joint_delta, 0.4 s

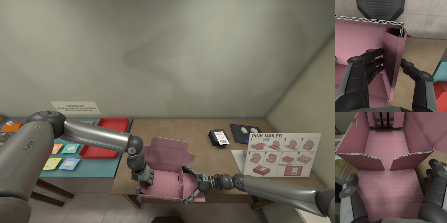R joints 31 55 -90 92 -10 31 114, 354 -97 35, 7 92 -38, 100 -7 2, 126, tips 0 -87 138, 23 86 139, 0 86 140, -23 86 140. L joints 82 31 -118 120 -65 -21 84, 354 133 96, -1 0 -100, 3 100 0, 34, tips 0 27 145, 23 -25 147, 0 -25 147, -23 -25 147. Torso joints 868. Base. Head 0 41. Camera 139 -1 802, 75 0 -66, 0 -100 0

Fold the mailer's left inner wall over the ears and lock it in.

R499497500496500501499500t500499500i500500500m500500500r500500500 L500523495505506496480496t500499500i500501500m500501500r500500500 B500500500 E500501
